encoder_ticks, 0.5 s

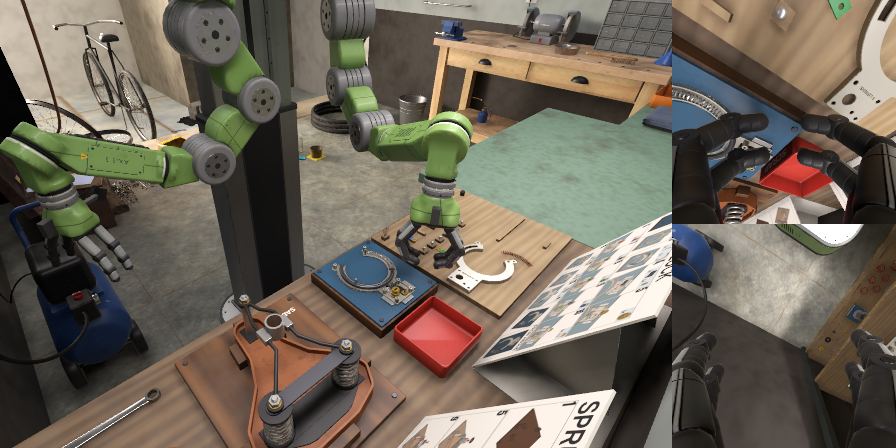R joints 92 -32 68 81 110 159 -12, 69 -524 845, 0 0 -100, 87 50 0, 126, tips 18 -74 147, 18 74 147, -18 74 147, -18 -74 147. L joints -22 8 45 61 142 128 11, 552 -30 859, 14 -20 -97, 84 54 1, 27, tips 18 22 131, 18 -21 130, -18 -21 130, -18 21 130. Torso joints 663. Base. Camera 838 -564 1365, -59 57 -58, 69 72 1
3095,1681,2823,2966,3302,3858,1913,126,18,-74,147,18,74,147,-18,74,147,-18,-74,147,1797,2135,2564,2747,3663,3510,2173,27,18,22,131,18,-21,130,-18,-21,130,-18,21,130,663,0,0,2048

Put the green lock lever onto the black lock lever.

3094,1683,2821,2967,3302,3857,1915,126,18,-74,147,18,74,147,-18,74,147,-18,-74,147,1880,1975,2536,2981,3677,3390,2534,27,18,21,131,18,-21,130,-18,-21,130,-18,21,130,663,0,0,2048
